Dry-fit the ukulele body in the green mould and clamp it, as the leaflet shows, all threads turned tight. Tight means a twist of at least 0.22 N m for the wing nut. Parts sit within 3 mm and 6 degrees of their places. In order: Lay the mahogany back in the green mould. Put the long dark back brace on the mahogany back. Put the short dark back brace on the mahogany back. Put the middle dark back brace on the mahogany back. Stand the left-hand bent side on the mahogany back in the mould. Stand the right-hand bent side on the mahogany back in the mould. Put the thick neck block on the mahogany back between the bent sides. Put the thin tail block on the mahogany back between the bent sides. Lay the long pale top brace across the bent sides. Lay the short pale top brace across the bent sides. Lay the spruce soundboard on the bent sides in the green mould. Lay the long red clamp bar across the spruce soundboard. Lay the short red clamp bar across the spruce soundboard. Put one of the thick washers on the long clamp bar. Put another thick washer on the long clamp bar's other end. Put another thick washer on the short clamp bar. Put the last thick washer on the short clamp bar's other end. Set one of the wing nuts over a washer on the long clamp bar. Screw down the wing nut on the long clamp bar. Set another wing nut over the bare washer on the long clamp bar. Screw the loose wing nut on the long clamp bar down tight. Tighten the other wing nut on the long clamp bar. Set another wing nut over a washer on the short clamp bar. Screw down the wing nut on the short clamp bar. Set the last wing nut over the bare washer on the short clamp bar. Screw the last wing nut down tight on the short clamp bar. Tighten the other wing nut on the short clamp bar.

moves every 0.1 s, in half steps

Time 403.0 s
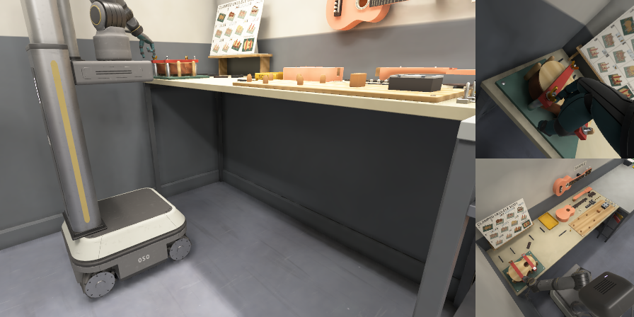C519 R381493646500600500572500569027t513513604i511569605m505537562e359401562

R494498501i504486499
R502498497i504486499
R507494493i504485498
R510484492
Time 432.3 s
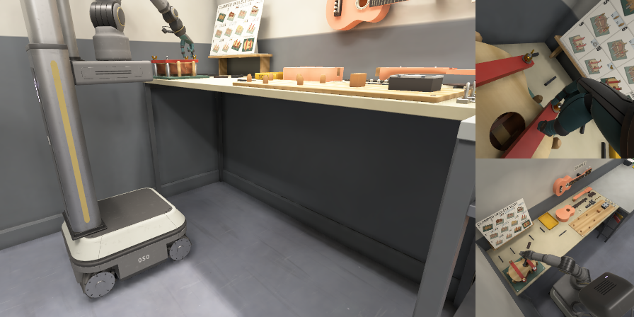C519 R433493657501600499566500575023t513513605i513560604m506536562e383406578

R548500506i501503501
R545500488i500505501
R536500473i499506501
R522500464i499507501
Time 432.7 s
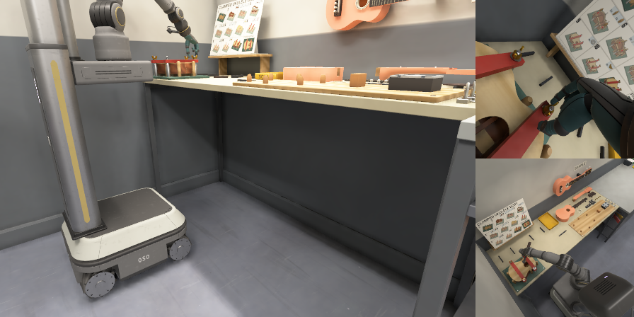C519 R439493657500600499566500575023t513513605i514561605m506536562e387407578

R512500470i498506500
hold
hold
Ri499498499
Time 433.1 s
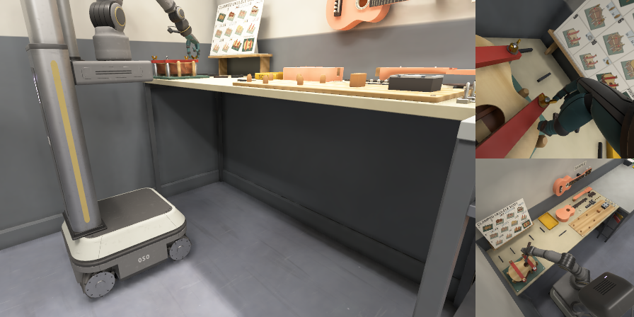C519 R440493653501600500566500575028t513513605i513570606m506536562e387405576

Ri499497499
Ri499496500
Ri500496500
R501498503i500495500
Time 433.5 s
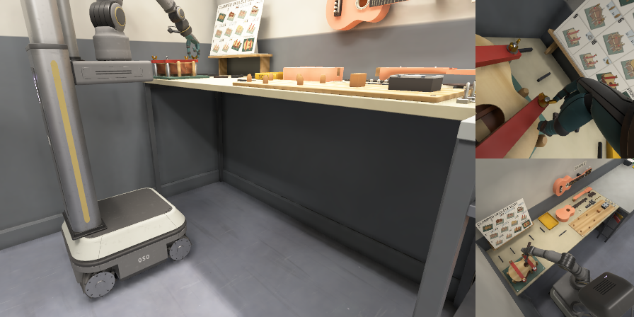C519 R441493653500600500566500575027t513513604i512568605m506536562e387405576

R500496512
R501488514i500495500
R500478512
R501466506i501500500
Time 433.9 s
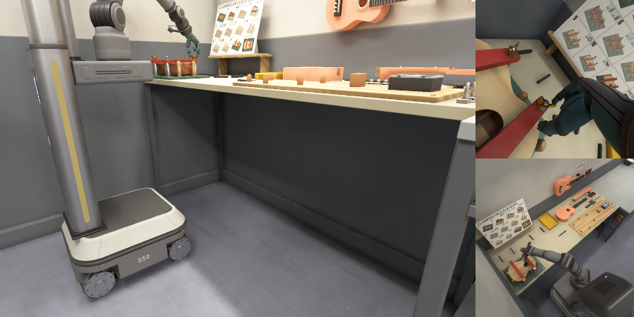C519 R441492655500600499566500575025t513513604i512564605m506536562e387406577

R501456503
R502462501i501502500
Ri500501500
hold
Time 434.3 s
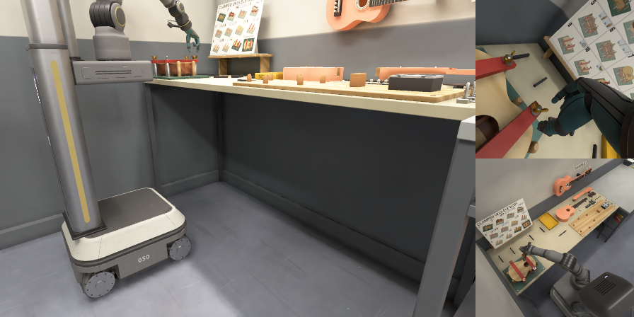C519 R440486655501600500566500575025t513513605i513565605m506536562e387404575

hold
hold
R526506485500492500500t500504500i500497500
R550514468500484500500t500505500i500495500
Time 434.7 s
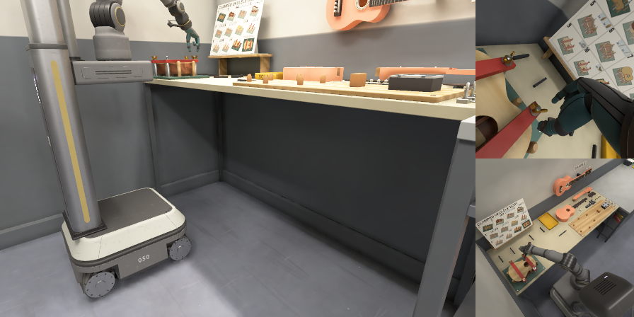C519 R441486655501600500565500576024t513513605i513564605m506536562e387404575

R583524450500474500500t500505500
R600528437500468500500t500504500i500496500
R610530432502464501500t500506499i500494499
R613528431502464501500t500501500i500499500
